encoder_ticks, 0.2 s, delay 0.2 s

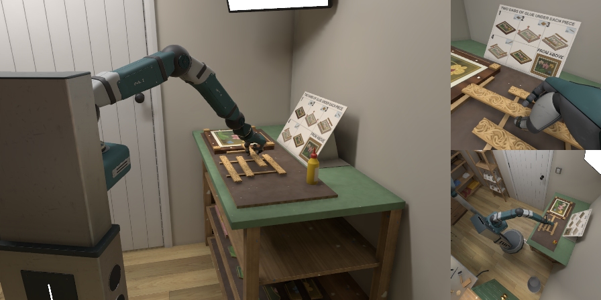R joints 37 65 72 -1 42, 667 -422 65, 42 19 -89, 34 -94 -3, 13, tips 15 27 124, 16 67 125, 6 44 64. Torso joints 691. Base. Camera -749 -506 562, 94 14 -32, 14 -99 -1
2473,2790,2872,2039,2529,13,15,27,124,16,67,125,6,44,64,691,0,0,2048

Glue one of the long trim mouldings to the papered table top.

2404,2865,2634,2250,2574,0,16,43,120,18,52,121,6,44,63,691,0,0,2048
